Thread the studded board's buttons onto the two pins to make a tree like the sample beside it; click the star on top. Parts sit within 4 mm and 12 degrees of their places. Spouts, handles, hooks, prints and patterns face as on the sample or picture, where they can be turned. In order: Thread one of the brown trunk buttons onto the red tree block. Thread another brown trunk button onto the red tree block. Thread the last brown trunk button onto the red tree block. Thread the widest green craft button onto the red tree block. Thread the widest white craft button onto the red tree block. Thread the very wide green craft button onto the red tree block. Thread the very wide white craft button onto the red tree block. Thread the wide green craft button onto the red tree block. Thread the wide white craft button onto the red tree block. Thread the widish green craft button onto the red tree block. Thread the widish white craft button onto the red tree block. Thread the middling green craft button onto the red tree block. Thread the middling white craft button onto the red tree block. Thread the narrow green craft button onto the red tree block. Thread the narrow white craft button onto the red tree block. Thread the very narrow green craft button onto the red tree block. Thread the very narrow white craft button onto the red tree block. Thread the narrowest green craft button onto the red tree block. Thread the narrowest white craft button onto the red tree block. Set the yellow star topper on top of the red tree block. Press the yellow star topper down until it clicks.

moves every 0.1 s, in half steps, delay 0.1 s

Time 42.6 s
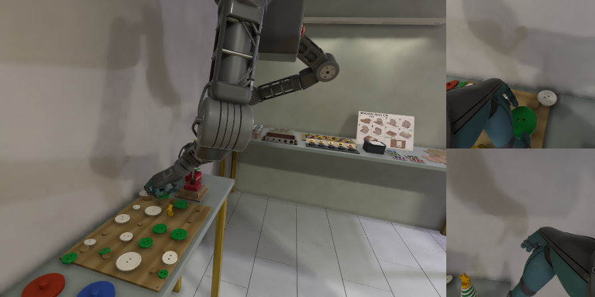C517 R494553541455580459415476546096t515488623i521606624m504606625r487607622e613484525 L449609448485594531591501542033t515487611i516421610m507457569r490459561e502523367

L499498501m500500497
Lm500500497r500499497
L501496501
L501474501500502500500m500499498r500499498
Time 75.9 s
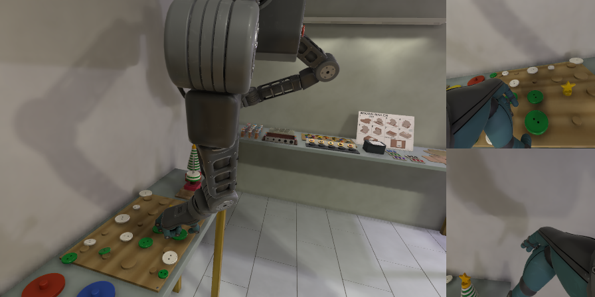C517 R494553541455580459415476546096t515488623i521606624m504606625r487607622e613484525 L474609393497594534600501505037t515489613i515417614m507456574r490460566e497492326

L498506518499494499500
L498512534499490499500
L499524541500488500500
L500532530499488501500
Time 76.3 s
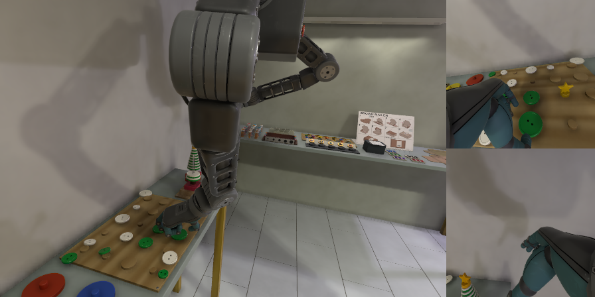C517 R494553541455580459415476546096t515488623i521606624m504606625r487607622e613484525 L474611398496594534599500510037t515489613i515417614m507456574r490460566e498495328

L499530517
L498522507
L499512499
hold
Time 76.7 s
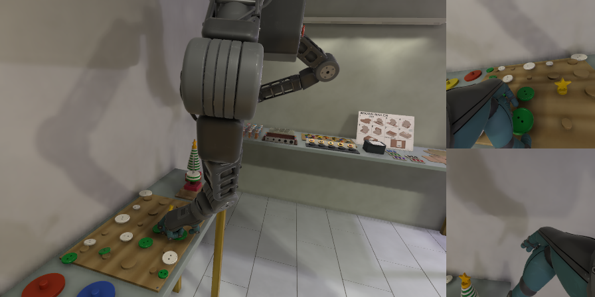C517 R494553541455580459415476546096t515488623i521606624m504606625r487607622e613484525 L474616401494594533599501514037t515489613i515417614m507456574r490460566e501501333

L500500500
hold
Lt500495495i501506494
L500506500t500495499i500501500
L501510501t500495500i501504500m500500499r500500499
Lt501498497i501503497m499500500r499500500
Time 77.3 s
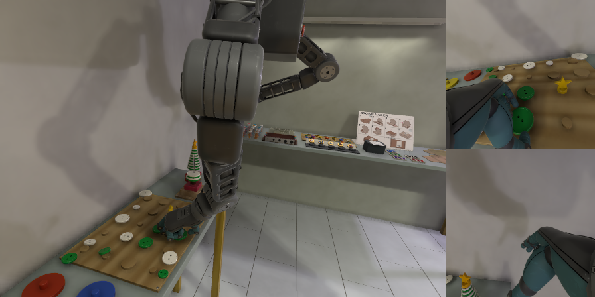C517 R494553541455580459415476546096t515488623i521606624m504606625r487607622e613484525 L474617401494594533599501514031t515485610i515421611m507456574r490460566e501502333

Lt501494496i501508495
Lt500499501i500501501
Lt499495502i500504502m501500497r501500497
L500492500t500491501i501508501
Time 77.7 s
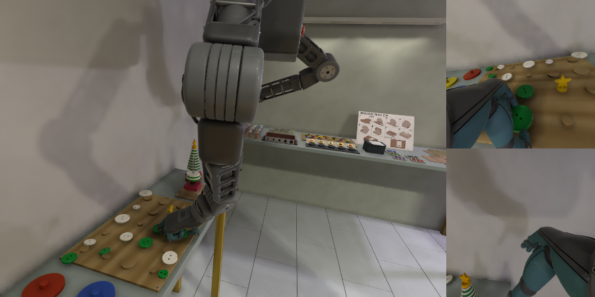C517 R494553541455580459415476546096t515488623i521606624m504606625r487607622e613484525 L474618401494594533599501514029t516484608i516423609m506456574r489460566e501502334

L500482500i501509498m500500497
L500466500t501491498i501509497m500500497r500500497
L500458500m500500497
L500470500m500500497r500500497
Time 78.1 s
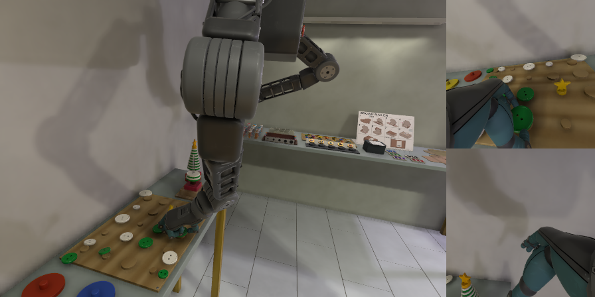C517 R494553541455580459415476546096t515488623i521606624m504606625r487607622e613484525 L474614401494594533599501514028t516482611i516423612m506456570r490460562e501500332

Lm500500497r500500497e490492495
hold
Lm500500497r500499498
L500496500
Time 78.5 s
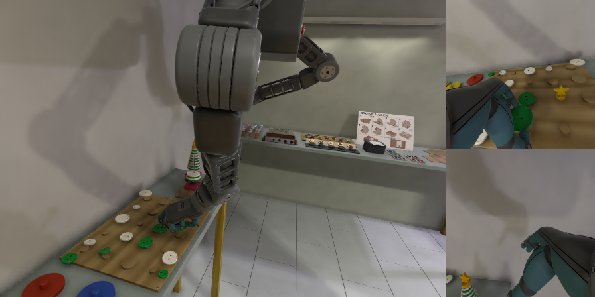C517 R494553541456580459415476546096t515488623i521606624m504606625r487607622e613484525 L474611401495594533599501514028t516482610i515423611m506456567r490460559e499498330

L500472506500498500500
L499446514500494500500t500492498m500499498r500499499
L504422537501488501500
L506412561501480501500
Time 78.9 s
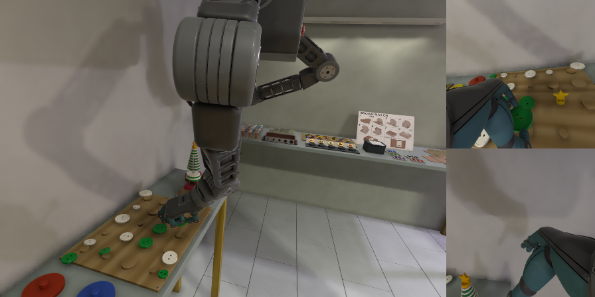C517 R494553541455580459415476546096t515488623i521606624m504606625r487607622e613484525 L474605402494594533599501516028t516482610i515423611m506456564r490459557e499496328

L508414581503474500500t500491498r499499499
L509424594503470500500e522548537
L510434601501468501500e531568558
L509442607501466501500e538578579
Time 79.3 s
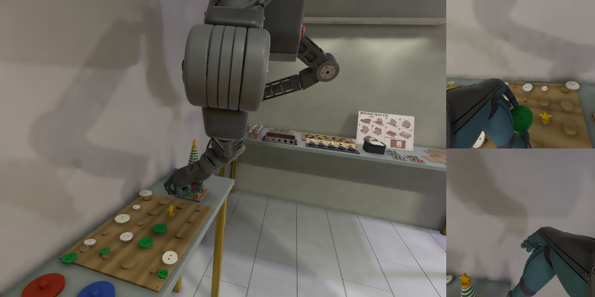C517 R494553541455580459415476546096t515488623i521606624m504606625r487607622e613484525 L475588417488594533594501533028t515482610i515423611m506455563r489457556e502499331

L511452608501466501500e547582598
L509458612501466501500e547578613
L509464615501468501500e545572626
L509470615501470501500e539560634
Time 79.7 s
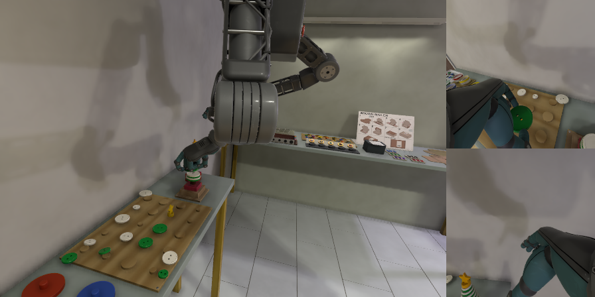C517 R494553541455580459415476546096t515488623i521606624m504606625r487607622e613484525 L477578439479593530584501555028t515482610i515423611m506455563r489457556e511516350

L510482614501474501500e531546633
L509490607501480501500e523530625
L507502580501488501500e513516590
L504508550
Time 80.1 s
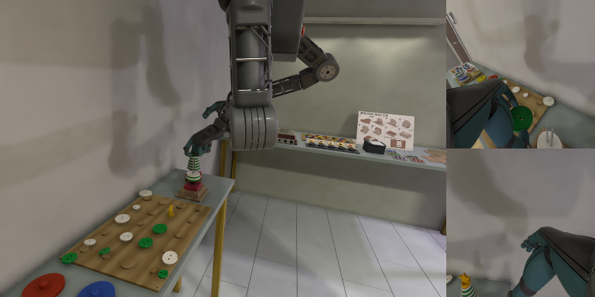C517 R494553541455580459415476546096t515488623i521606624m504606625r487607622e613484525 L479573462473593526572501569028t515482610i515423611m506455563r489457556e518526377

L500508521
L501504507
hold
hold
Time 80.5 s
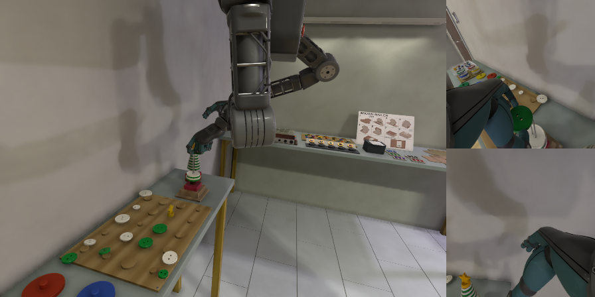C517 R494553541455580459415476546096t515488623i521606624m504606625r487607622e613484525 L480575469472593526570501571028t515482610i515423611m506455563r489457556e519527385

L487506512500498497500
L476512524499496496500
L476514524
L489512512
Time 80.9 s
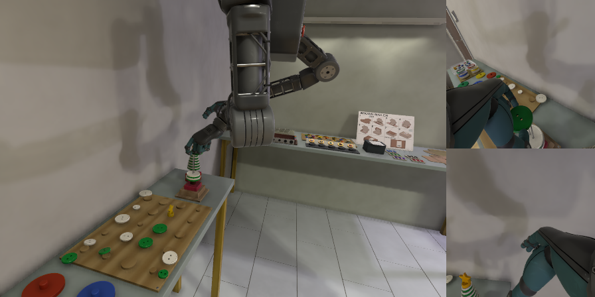C517 R494553541456580459415476546096t515488623i521606624m504606625r487607622e613484525 L478576470473593525570501572028t515482610i515423611m506455563r489457556e518527387

L497510503
L499508501
L500508500
L500508500
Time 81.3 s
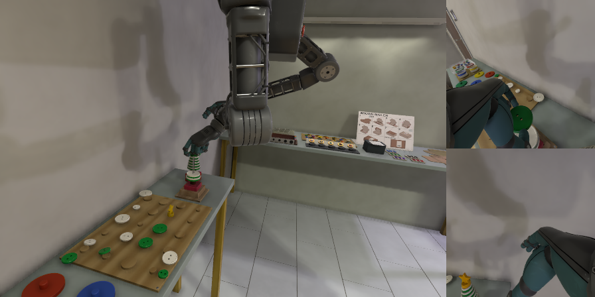C517 R494553541455580459415476546096t515488623i521606624m504606625r487607622e613484525 L476578472474593525569500572028t515482610i515423611m506455563r489457556e517527390

hold
hold
hold
L500518500
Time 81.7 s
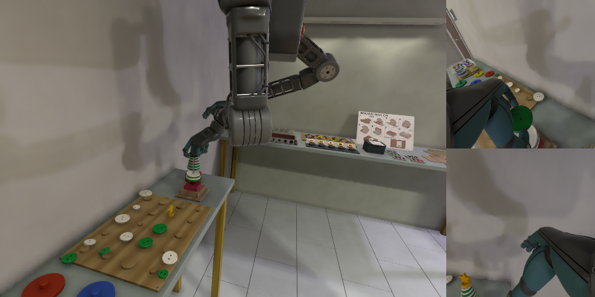C517 R494553541455580459415476546096t515488623i521606624m504606625r487607622e613484525 L476579472474593525569500572028t515482610i515423611m506455563r489457556e517527390

L500540500
L500568500e492500509
L500582500e491502514
L500572500e494502514
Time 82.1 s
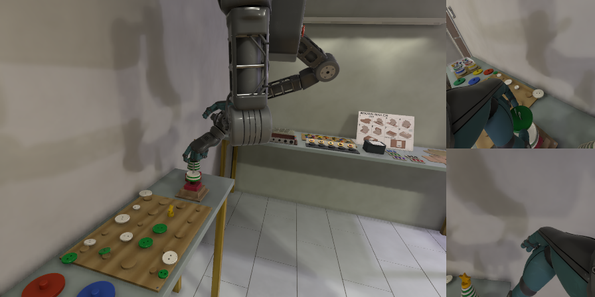C517 R494553541456580459415476546096t515488623i521606624m504606625r487607622e613484525 L476587472474593525569500572028t515482610i515423611m506455563r489457556e517527391

L501548499e497500511
L500522500
hold
hold
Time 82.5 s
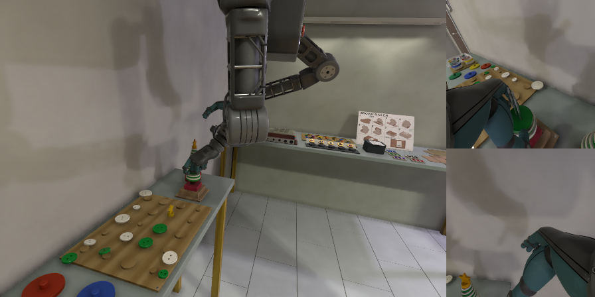C517 R494553541455580459415476546096t515488623i521606624m504606625r487607622e613484525 L476597472473593525569500572028t515482610i516423611m506455563r489457556e516527393

hold
Lt501492499i501507500
Lt502498506i500500508m500500502
Lt499509513i498482513m500501505r501501503
